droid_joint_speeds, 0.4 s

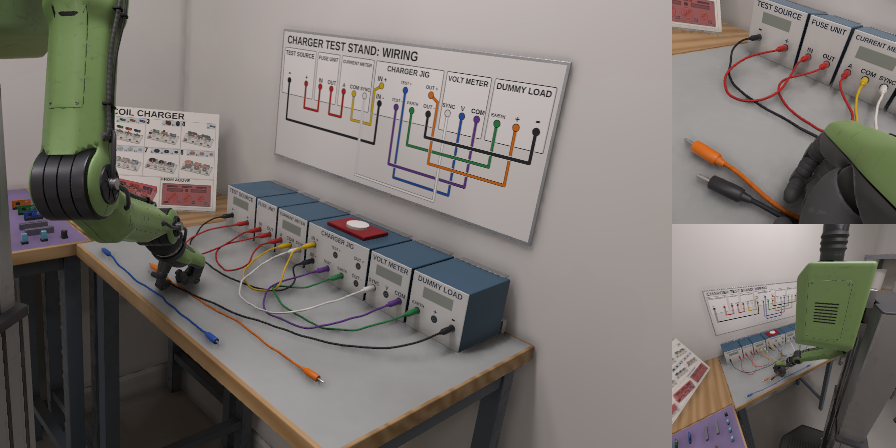R joints -32 9 99 -25 40, 301 -202 0, 17 27 -95, 90 -44 3, 6, tips 18 32 106, 18 63 108, 6 43 74, -10 40 66. Torso joints 920. Base. Camera -772 -648 536, 95 11 -31, 15 -98 11

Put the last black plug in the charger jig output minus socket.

[0.09, -0.14, -0.07, 0.00, -0.12, 0.93, 0.000, 0.000, 0.000, 0.000, 0.000, 0.000, 0.000, 0.000, 0.000, 0.000, 0.000, 0.000, 0.000, 0.000, 0.000, 0.000]
